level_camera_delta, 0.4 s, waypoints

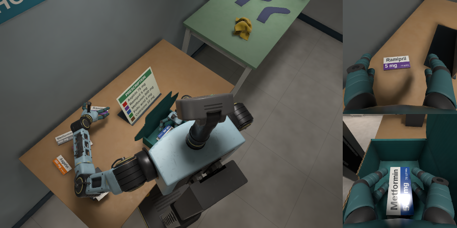R 105 1238 548, -51 57 -64, -79 0 62, 47, tips 19 -32 131, 19 32 131, -19 32 131, -19 -32 131. L -298 1193 650, 11 62 78, 99 -1 -14, 112, tips 19 66 132, 19 -66 131, -19 -66 131, -19 66 131. Base. Camera 2105, 10 88 47, 99 -11 0

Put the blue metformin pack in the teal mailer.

R500500500500500500499t500500499i500500499m500492499r500508499 L491509532501487501500i500501500m500500500r500501500 B500500500
